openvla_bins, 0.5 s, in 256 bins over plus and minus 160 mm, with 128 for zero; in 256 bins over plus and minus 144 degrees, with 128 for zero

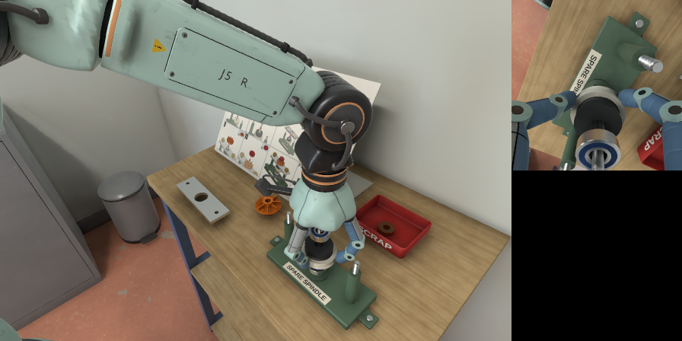R 103 131 497, 7 80 59, 78 -42 47, 52, tips 0 -32 146, 30 17 146, -30 17 146. Base. Camera 486, -9 -80 -59

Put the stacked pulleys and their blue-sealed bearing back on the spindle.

129 130 130 128 128 128 104 128 115 131 144 135 132 112 137 133 128 128 128
